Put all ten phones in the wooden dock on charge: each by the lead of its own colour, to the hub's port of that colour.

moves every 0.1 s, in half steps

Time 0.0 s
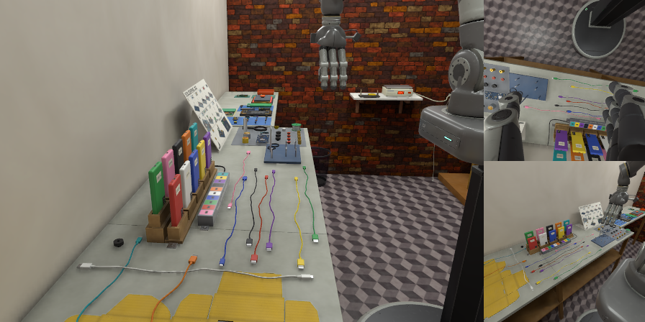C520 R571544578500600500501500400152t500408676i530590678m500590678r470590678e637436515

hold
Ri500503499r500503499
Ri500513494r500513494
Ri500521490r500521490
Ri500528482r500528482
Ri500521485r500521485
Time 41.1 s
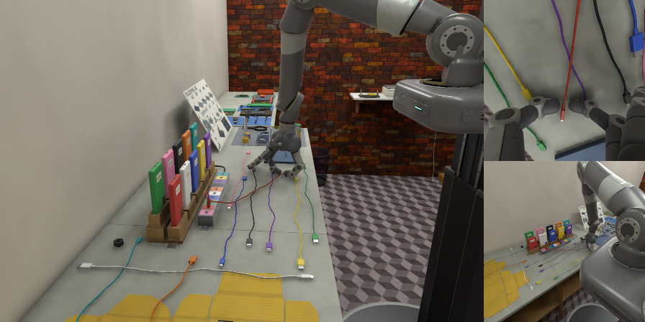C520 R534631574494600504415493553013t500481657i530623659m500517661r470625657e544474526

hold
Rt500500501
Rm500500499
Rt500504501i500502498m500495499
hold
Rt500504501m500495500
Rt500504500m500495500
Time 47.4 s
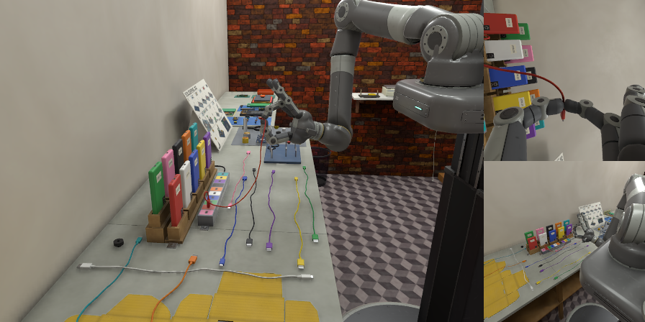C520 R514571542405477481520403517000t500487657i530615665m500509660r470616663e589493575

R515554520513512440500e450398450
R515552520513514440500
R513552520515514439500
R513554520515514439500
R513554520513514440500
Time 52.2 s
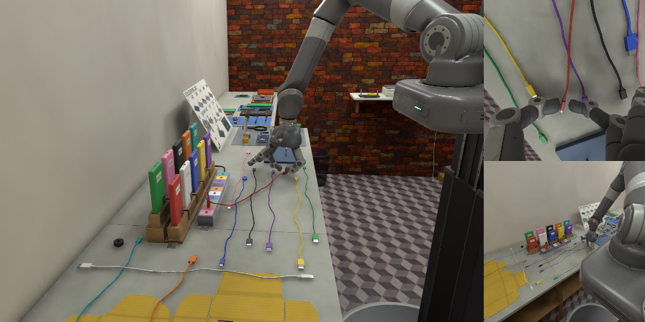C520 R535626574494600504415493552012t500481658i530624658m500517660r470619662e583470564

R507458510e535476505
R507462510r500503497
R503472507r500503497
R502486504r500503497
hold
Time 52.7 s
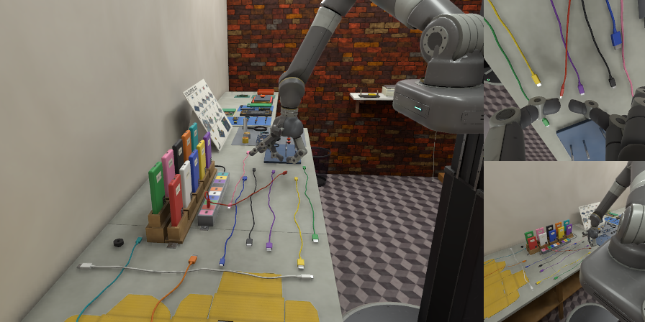C520 R536618577494600504415493553012t500481658i530624658m500517660r470616664e590464565

R500500500r500505496
Rr500506495
hold
R498506496r500505496
R494516492500504500500r500505496
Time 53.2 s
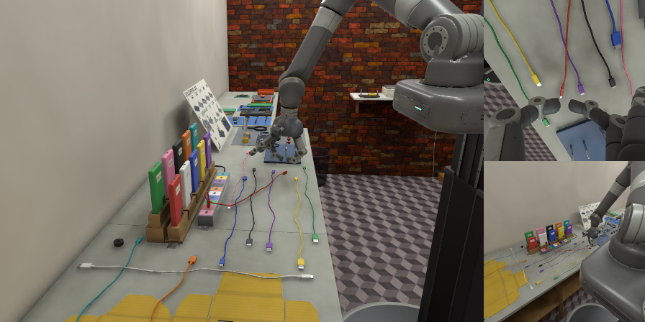C520 R536619576494600504415493553012t500481658i530624658m500517660r470619662e589465565

R489530485500508500500r500505496
R486542482500510500500r500503497
R488544483500508500500
R493536490500504500500r500502498
R498526496500502500500
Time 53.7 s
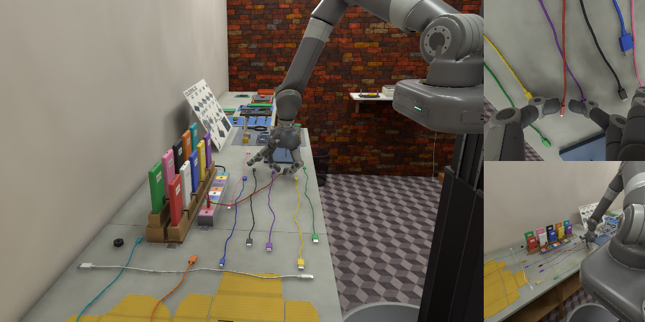C520 R533629572495600504419494559012t500481658i530624658m500517660r470624658e580471564

R500518500
R500510500
hold
R500502500
Rt500499501
hold
Rt500504501m500495500
hold
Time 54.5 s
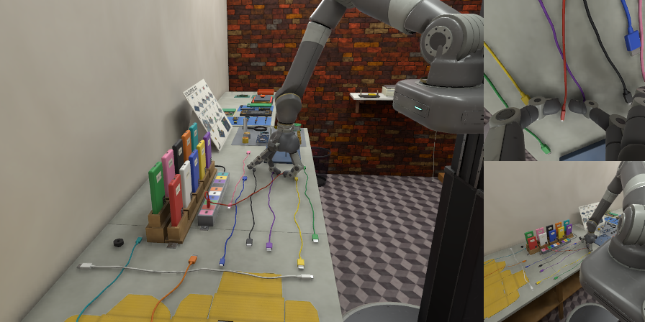C520 R533631573495600504420494559011t500482657i530624658m500516660r470625657e579473564

Rm500495500
Rt500504501m500495500
Rm500495500
Rt500503501m500495500
Rt500501499m500495497r500499501
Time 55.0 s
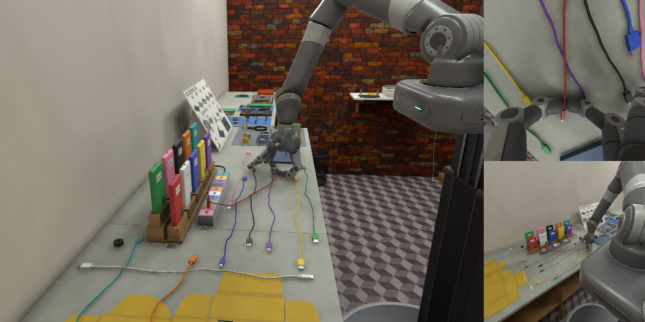C520 R533631572495600504420494559001t500486658i530624658m500510661r470625657e579473564

Rt500507496i500498502m500487492r500494505
Rt500512492i500494505m500479486r500493506
Rt500513492i500490508m500478485r500493506
Ri500491507r500492506
Rt500511494i500492506m500481488r500492506
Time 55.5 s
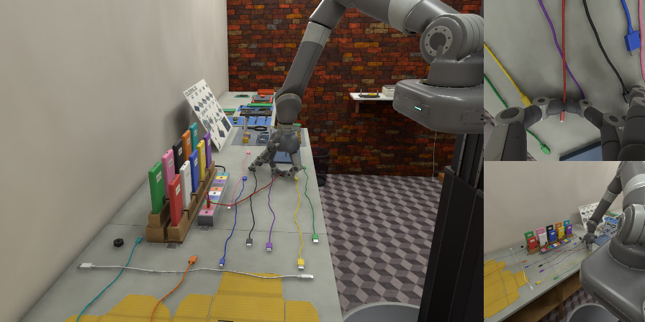C520 R533631573495600504420493559000t500488657i530617664m500508659r470617664e579473564

Rt500513493i500492506m500479486r500492506
Rr500492505
Ri500492506m500480487r500492505
Rt500510494i500493505m500483489
Rt500508496i500496503m500486492r500494503
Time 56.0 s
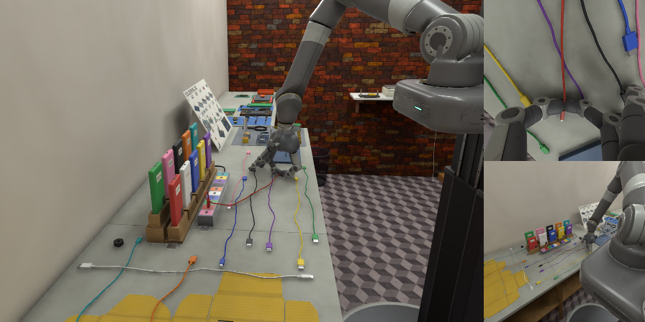C520 R533631573494600504419492559000t500488657i530613666m500508660r470607670e579473563

Rt500506497i500499501m500490494r500497502
Rt500504498i500501499m500493496r500499500
R503500497t500503499i500503497m500495497r500504498
R503494497i500504497r500506496
R502480495496500500500i500505496r500507495
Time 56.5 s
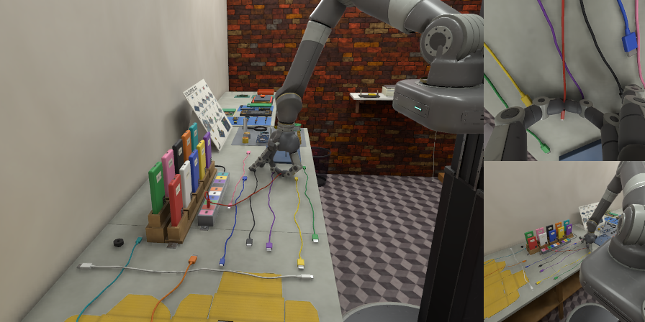C520 R533630572494600504419493559000t500487658i530613667m500509661r470609669e579472563

R498464490491500504500i500506495
R496450480482498510500
R495438467472496516500i500503498r500501500e602486539
R493434459466496521500r500499501e614498542
R488436457460494524500r500499501e622520545
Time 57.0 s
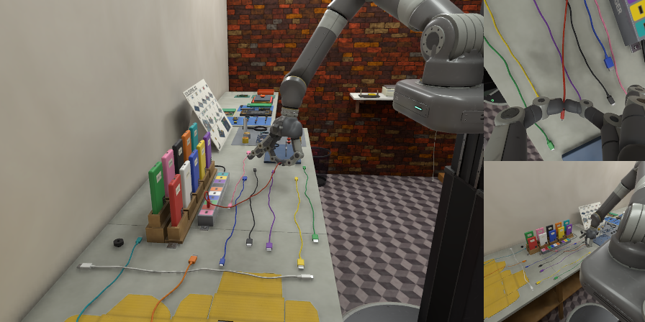C520 R532616565483597485419495558000t500487658i530616664m500509661r470614665e600468571

R487438455455494526500i500502498r500500499e624544545
R484436457452494530500e628572545
R483436461448494531500r500502498e625596542
R483438466446492532500i500498501r500502499e604612534
R480442469446492532500r500502499e578618523
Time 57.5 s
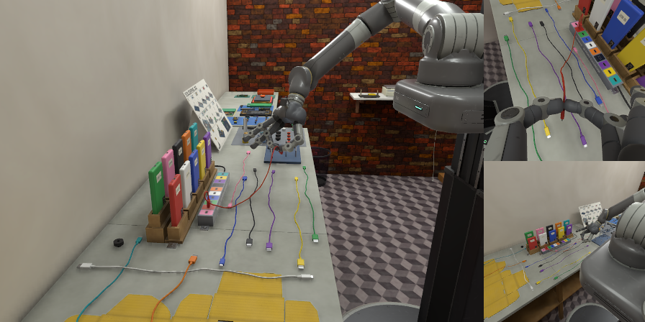C520 R527598553463575445416498554000t500487658i530618663m500509661r470615664e631486581

R477446473445492530500e556626515
R479448476445492530500e530624509
R479450481445492528500e512620502
R479454481446492526500e493612499
R481460482451492523500e484598494
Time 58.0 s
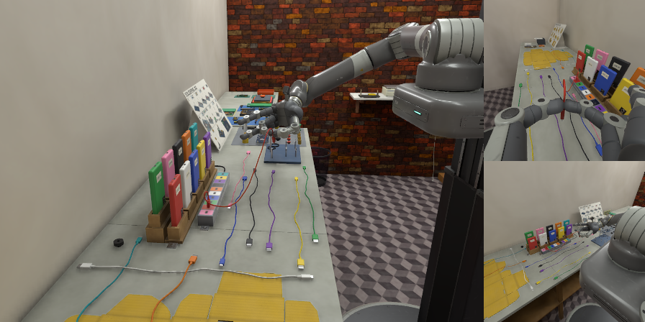C520 R521582546454528416412500548000t500487658i530616664m500509661r470616664e638517583

R486474487464494518500
R496500491485496506500
R505518496507496497500
R515538500528498488500i500499501r500499501
R520554507542500482500i500498502r500497502
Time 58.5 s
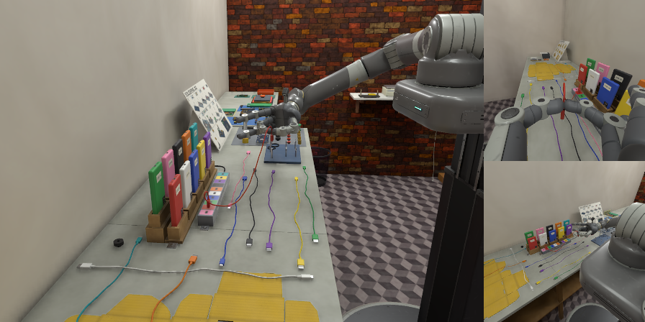C520 R521583545457522413410500544000t500487658i530616664m500509661r470616664e635521583

R523560512551500478500i500497502
R524564511553500477500
R523570514553500477500i500499500e478414499
R523574518553502477500i500501499r500501499e465418495
R521576524554502479500i500502499r500502499
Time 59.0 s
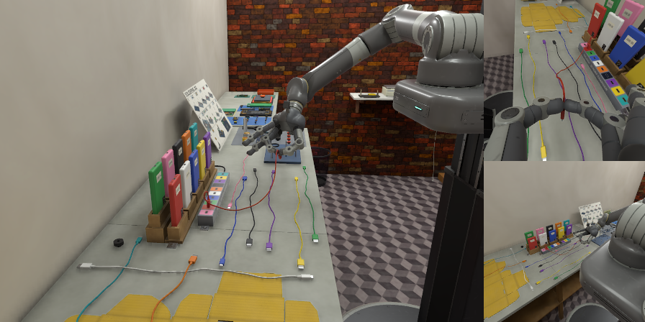C520 R528603549466568435410497544000t500487658i530613666m500509661r470613666e630498583

R520578526550502480500i500502499
R516576521541502484500i500502499r500502499
R514566518532500488500r500501499
R509550511520500491500
R504536505511500495500
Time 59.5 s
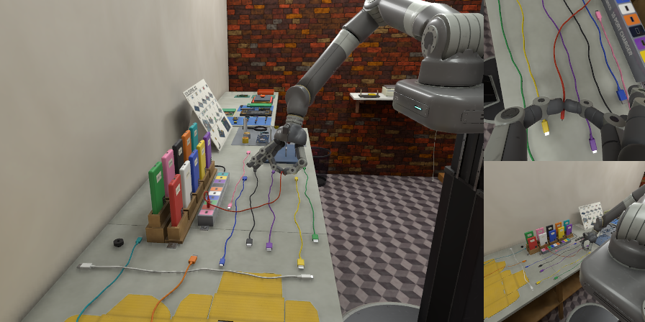C520 R532623555476589462410494544000t500487658i530616664m500509661r470615664e613486580

R501524502
R501514502
Ri500499501r500499501
Ri500498502r500498502
Ri500497502r500497502
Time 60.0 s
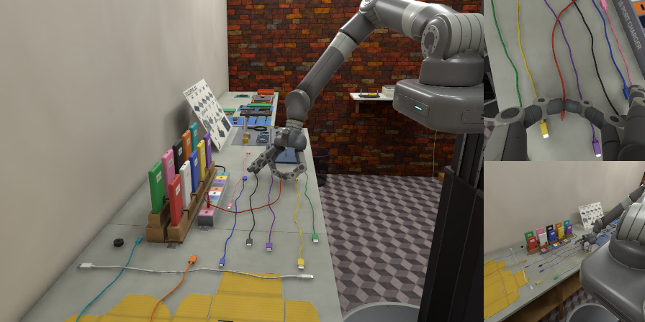C520 R532626555477590464410494543000t500487658i530615665m500509661r470615665e611487580

Ri500498501r500497502
Rt500503498i500500499
Rt500500499i500505496m500498498r500503498
Rt500496499i500509493m500504499r500509493
Rt500494500i500510493m500508500r500512491
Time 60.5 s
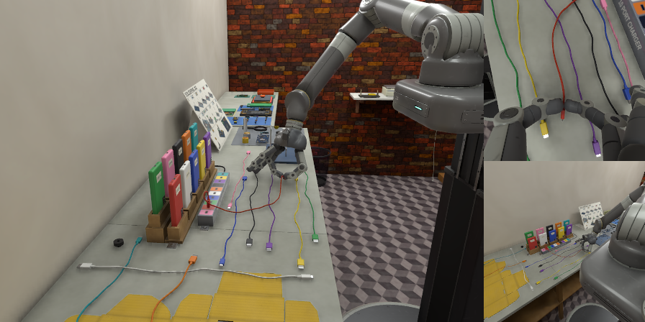C520 R532626555477590464410494543002t500485658i530619662m500511660r470617663e611487580

Ri500508494m500508500
hold
Rm500502500
hold
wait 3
R500498500
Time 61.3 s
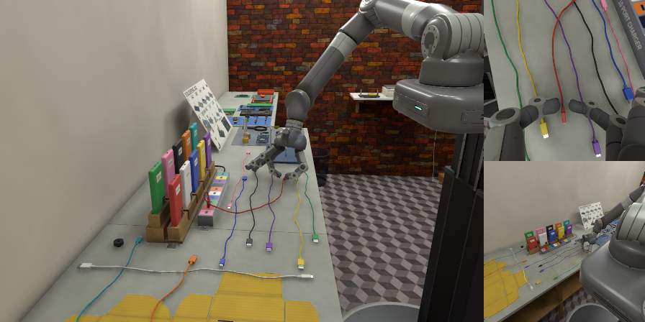C520 R532626555477590464410494543013t500481658i530624657m500517660r470625657e611487580

R500498500503500501500
R498498501
R497498499
R500496500
R500494500
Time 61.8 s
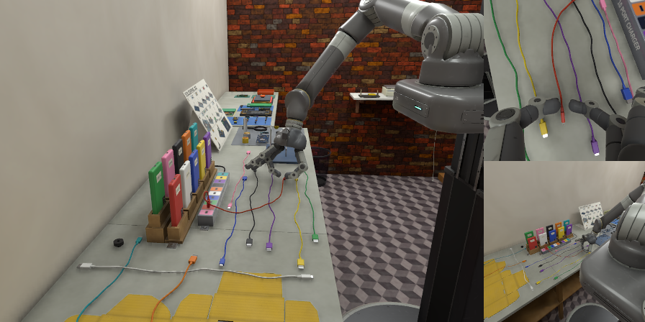C520 R532626555476591465410493543013t500481658i530624657m500517660r470625657e610486580

R500490500
R500486500504502498500
R500482500509502496500
R501480502515500494500
R501482502519500489500e443436464
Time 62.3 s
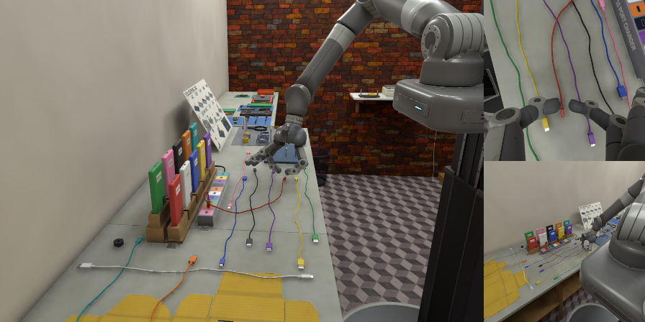C520 R532622556478593471410493544013t500481658i530624657m500517660r470625657e606478576

R502484504525502487500
R502484504529502485500
R501484502529502485500e396430414
R501486502527502486500e404444415
R502490504523502488500e418460420
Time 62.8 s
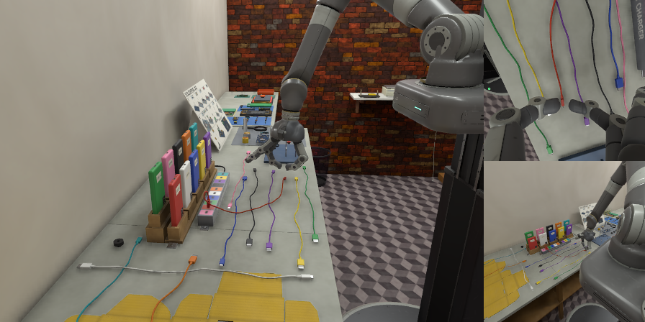C520 R533618557490599495410493544013t500481658i530624657m500517660r470625657e582460558

R502494504517502493500
R501496502509500496500
R501496502505500496500
hold
hold
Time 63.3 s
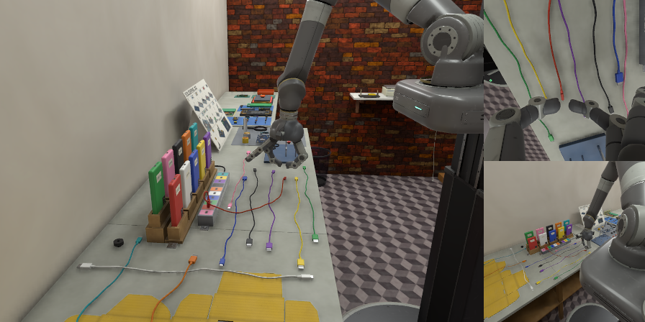C520 R533617558494600503411493544013t500481658i530624657m500517660r470625657e573456549

hold
R501510497500490500500
R502522495500480500500
R504530494498474501500
R504532494499472503500
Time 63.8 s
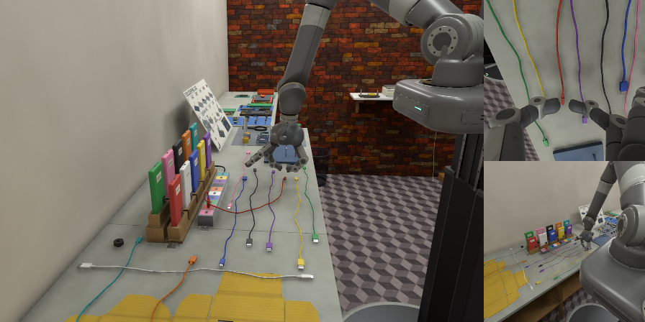C520 R533621557494600502406493532013t500481658i530624657m500517660r470625657e572459550

R503532497501480502500
R502526499500490500500
R504520498
R508512499
R509506496
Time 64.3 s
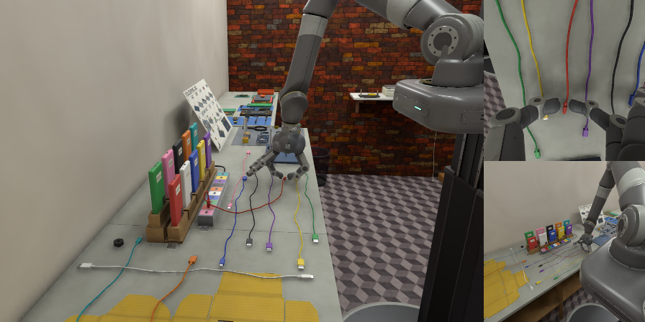C520 R535627557493600501403493523013t500481658i530624657m500517660r470625657e569464551

R509504496
R510502498
R508502499
R508504499
R508506499
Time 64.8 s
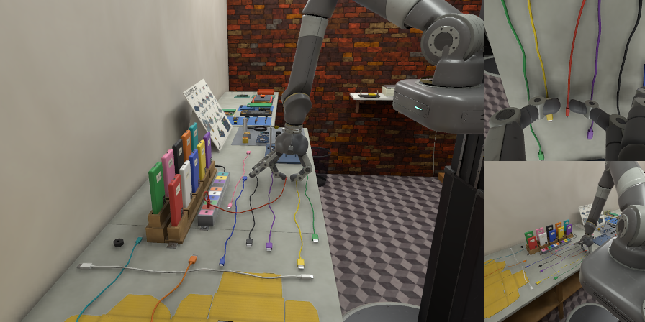C520 R537628556493600501403493523013t500481658i530624657m500517660r470625657e568464550

R507508497
R506508498
R504506500
R504504500
R502504499
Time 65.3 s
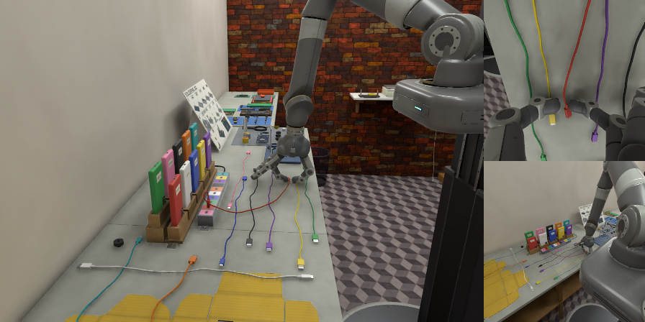C520 R539630556493600501403493523013t500481658i530624657m500517660r470625657e566465549

hold
hold
hold
R499500498502488499500
R499500498502476499500
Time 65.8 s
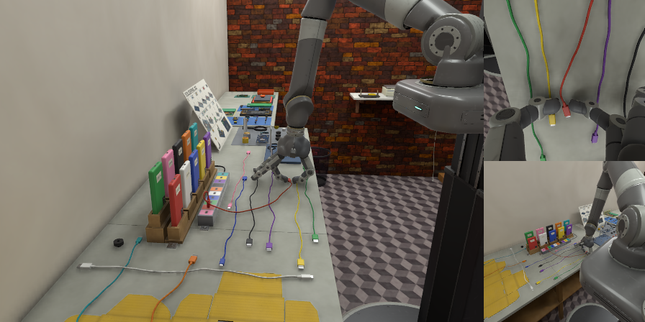C520 R539630555493600501402493519012t500481658i530624657m500517660r470625657e565465549

R499498498500470500500
R500500500500468500500
R501504502500478500500
R499508498500490500500
R500506500501496502500
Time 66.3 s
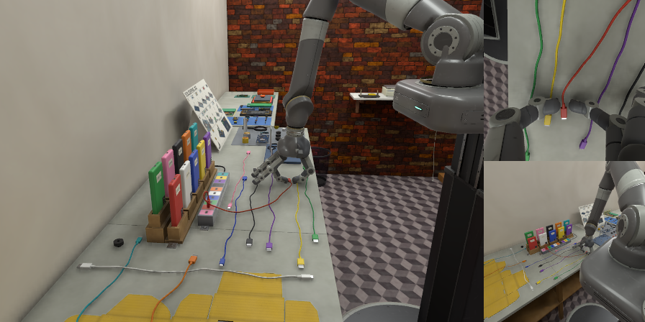C520 R539631555493600500400493497013t500481658i530624657m500517660r470625657e568466552

hold
R498504501500500500500
Rt500499501
hold
Rt500504501m500496500
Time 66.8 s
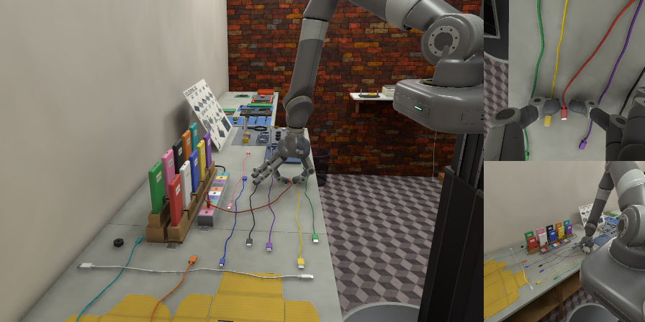C520 R539631555494600500400494496012t500481657i530624657m500517660r470625657e568466551

Rm500495500
Rt500501501m500495500
Rt500498501m500495500
Rm500495500
Rm500495500
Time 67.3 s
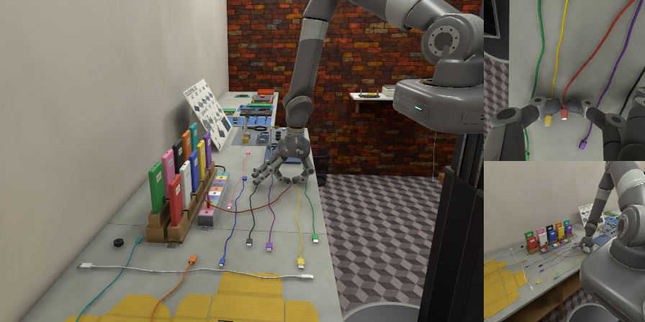C520 R539631555494600500400494496005t500482657i530624657m500511660r470625657e568466551

Rm500495500
Rm500495500
Rt500501500m500499499
Rt500505499i500499501m500494497r500498501
Rt500510496i500496504m500488492r500495504
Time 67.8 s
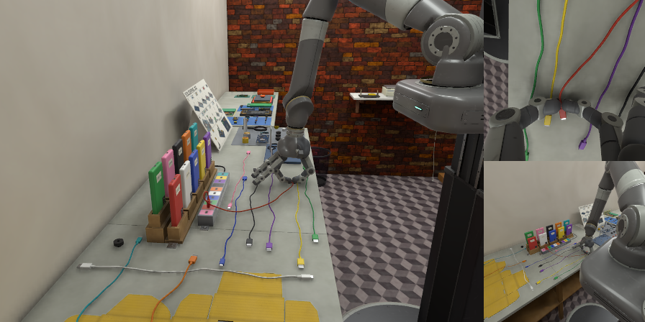C520 R539631555494600500400494496000t500482657i530624658m500505660r470624657e568466551

Rt500514493i500492506m500481487r500493506
Rt500514493i500491508m500481486r500492506
Rt500514493i500492506m500480486r500492506
Ri500492506r500492506
R496496502i500492505r500492505
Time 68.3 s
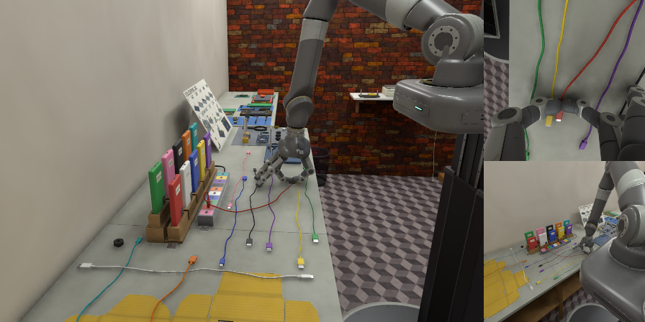C520 R539631555493600500400493496000t500484657i530613666m500504659r470614665e568466551

R496488502t500515492i500492505m500479485r500492505
R500480500i500492505r500492505
R502474499i500492505r500492505
R502476499i500493504m500478484r500492505
R500482500t500515491i500496502r500492504
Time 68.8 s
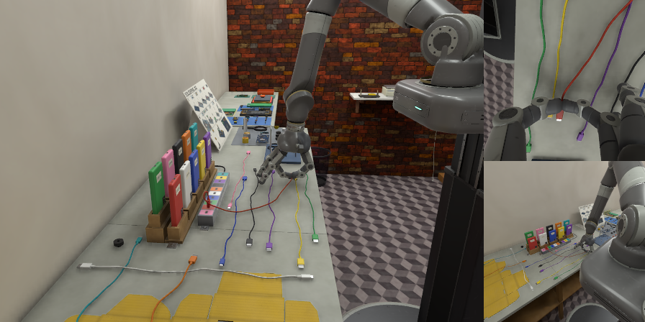C520 R539626555493600500400493496000t500485658i530601674m500504660r470602673e572462552

R500490500
Ri500498501r500496502
Ri500498501m500477484r500497501
hold
Ri500508495r500508496
Ri500513492r500513493
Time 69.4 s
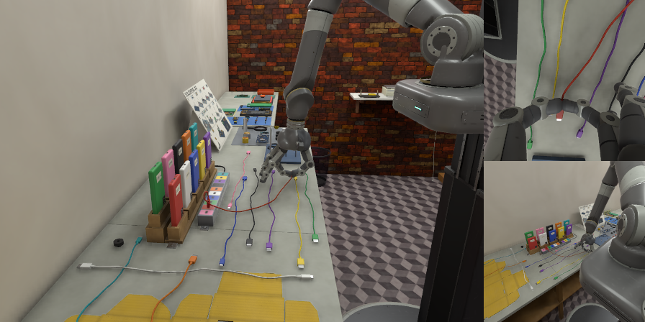C520 R539624555493600500400493496000t500485658i530599675m500504661r470596676e573461552

Ri500513492r500513493
Ri500513492r500513492
Ri500512491r500513491
Ri500512490r500512491
Ri500505496r500512490
